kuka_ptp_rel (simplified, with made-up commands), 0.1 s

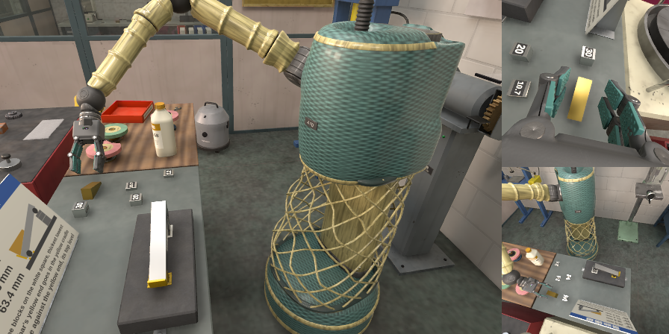R joints 127 35 18 90 20 -35 78, 872 -256 87, 29 67 -69, 92 -40 0, 56. Torso joints 586. Camera 835 694 598, -43 -73 -53, -87 50 2

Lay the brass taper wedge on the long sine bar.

PTP_REL {A1 -0.69, A2 -0.16, A3 0.36, A4 -0.27, A5 0.15, A6 0.27, A7 -0.21}
